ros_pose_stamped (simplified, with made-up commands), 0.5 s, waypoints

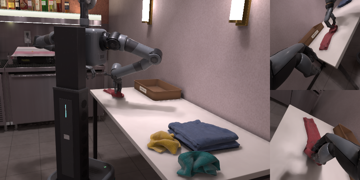R 303 -122 852, -10 -4 -99, 95 30 -10, 1, tips 17 39 122, 24 56 124, 6 56 125, -13 51 121. L 453 229 904, 6 -19 -98, -28 94 -20, 28, tips 17 -25 124, 26 -69 125, 6 -69 124, -15 -69 121. Base. Camera -1388 -1015 1367, 89 38 -25, 40 -91 4
right_pose: {position: {x: 0.3029, y: -0.1219, z: 0.8517}, orientation: {x: -0.590, y: -0.806, z: 0.045, w: 0.027}}
right_gripper: {position: 0.0007}
right_thumb: {thumb_x: 0.0172, thumb_y: 0.0390, thumb_z: 0.1217}
right_index: {index_x: 0.0244, index_y: 0.0563, index_z: 0.1235}
right_middle: {middle_x: 0.0056, middle_y: 0.0560, middle_z: 0.1245}
right_ring: {ring_x: -0.0130, ring_y: 0.0514, ring_z: 0.1207}
left_pose: {position: {x: 0.4532, y: 0.2285, z: 0.9038}, orientation: {x: -0.142, y: 0.985, z: -0.101, w: 0.016}}
left_gripper: {position: 0.0278}
left_thumb: {thumb_x: 0.0168, thumb_y: -0.0247, thumb_z: 0.1235}
left_index: {index_x: 0.0255, index_y: -0.0689, index_z: 0.1246}
left_middle: {middle_x: 0.0056, middle_y: -0.0689, middle_z: 0.1245}
left_ring: {ring_x: -0.0146, ring_y: -0.0692, ring_z: 0.1209}
base: {forward: 0.0000, left: 0.0000, turn_left: 0.000}

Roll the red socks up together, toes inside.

right_pose: {position: {x: 0.2852, y: -0.1246, z: 0.8246}, orientation: {x: -0.618, y: -0.779, z: -0.085, w: -0.072}}
right_gripper: {position: 0.0000}
right_thumb: {thumb_x: 0.0188, thumb_y: 0.0490, thumb_z: 0.1181}
right_index: {index_x: 0.0235, index_y: 0.0497, index_z: 0.1210}
right_middle: {middle_x: 0.0056, middle_y: 0.0514, middle_z: 0.1224}
right_ring: {ring_x: -0.0131, ring_y: 0.0513, ring_z: 0.1206}
left_thumb: {thumb_x: 0.0169, thumb_y: -0.0249, thumb_z: 0.1236}
left_index: {index_x: 0.0251, index_y: -0.0686, index_z: 0.1250}
left_middle: {middle_x: 0.0056, middle_y: -0.0687, middle_z: 0.1246}
left_ring: {ring_x: -0.0142, ring_y: -0.0689, ring_z: 0.1209}
